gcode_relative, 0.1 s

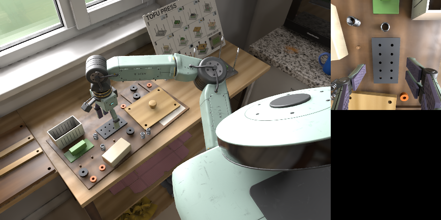R 658 219 62, 0 -1 -100, 93 36 0, 74. Base. Camera -9 295 864, 59 -27 -76, -41 -91 1

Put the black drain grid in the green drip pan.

G91 G1 X0.0 Y-0.1 Z-1.6
